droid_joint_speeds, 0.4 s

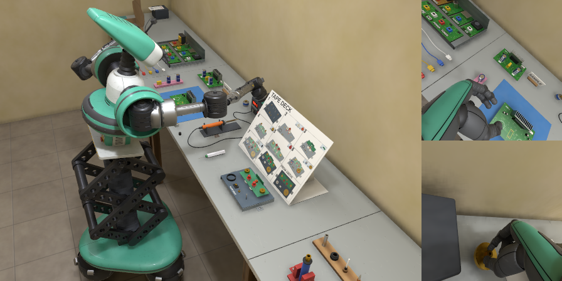R joints 99 7 -102 45 60 -75 86, 722 -115 44, 0 -1 -100, 76 -65 1, 2, tips 15 35 124, 16 59 125, 7 44 69, -10 40 61, -21 40 55. L joints 138 128 -101 128 93 -83 80, 364 424 199, 33 -72 -61, -53 -67 51, 32, tips 15 -24 124, 24 -70 125, 6 -70 125, -10 -40 66, -21 -39 60. Torso joints 193. Base. Camera -210 -1427 1096, 33 73 -60, 91 -41 2

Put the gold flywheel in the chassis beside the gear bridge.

[0.07, 0.03, 0.06, 0.04, 0.01, -0.09, -0.04, 1.00, 0.001, 0.007, -0.002, 0.001, -0.008, -0.002, 0.000, 0.001, -0.011, -0.001, 0.003, -0.007, -0.001, 0.001, -0.006, 0.00, 0.00, 0.00, 0.00, 0.00, 0.00, 0.00, 0.67, 0.000, 0.000, 0.000, 0.000, 0.000, 0.000, 0.000, 0.000, 0.000, 0.000, 0.000, 0.000, 0.000, 0.000, 0.000, 0.000, 0.000, 0.000, 0.000]
